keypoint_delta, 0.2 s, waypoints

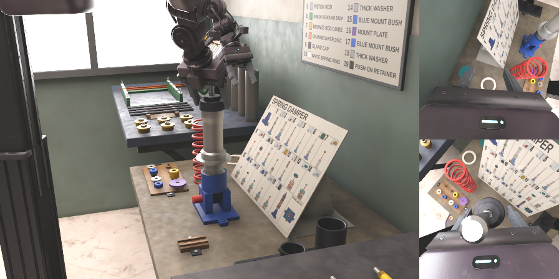R 0 260 1099, 23 88 41, 87 0 -49, 79. L 111 275 1453, 30 81 -51, -86 0 -51, 66. Base. Camera 575, -1 31 95, 100 3 0

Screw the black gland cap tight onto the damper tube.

R500499500496500503506500497 L500499500 B500500500
